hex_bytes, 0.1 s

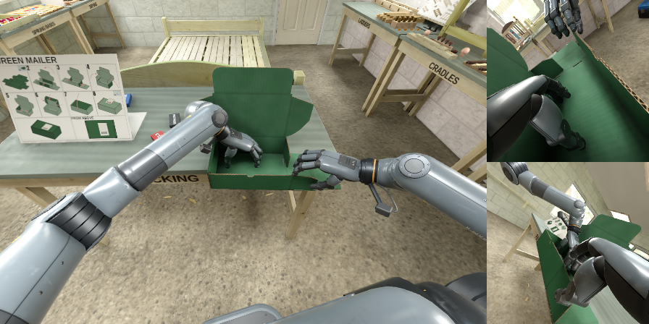R 176 446 343, -45 85 25, -75 -52 40, 50, tips 17 14 123, 27 80 125, 6 80 125, -16 81 121. L -4 506 452, 1 100 1, -99 1 -12, 80, tips 17 1 124, 28 -95 125, 6 -95 125, -17 -95 121. Base. Head -15 48. Camera 1304, 0 74 67, 100 0 0

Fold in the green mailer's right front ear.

7718858548078327A97A880080080080080080080080080080080080080080080080080080053D8067E880580080E8008008157FF800800800800800800800800
